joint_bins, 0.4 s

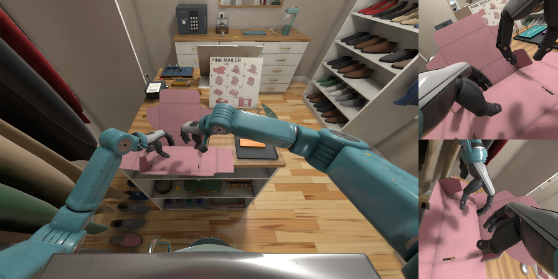R joints 69 16 -78 95 49 -56 26, 481 71 108, 5 8 -100, 60 79 9, 31, tips 15 24 124, 21 70 125, 4 70 126. L joints 18 25 -15 111 37 -72 23, 484 173 62, -2 -35 -94, -99 14 -3, 46, tips 15 -16 125, 21 -77 126, 4 -77 126. Torso joints 361. Base. Head 0 50. Camera 127 0 553, 64 0 -77, 0 -100 0

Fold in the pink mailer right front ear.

98 157 139 185 59 104 203 85 128 128 128 128 128 128 128 128 128 129 127 119 98 150 156 90 122 128 128 128 128 128 128 128 128 128 128 128 128 128 128 128
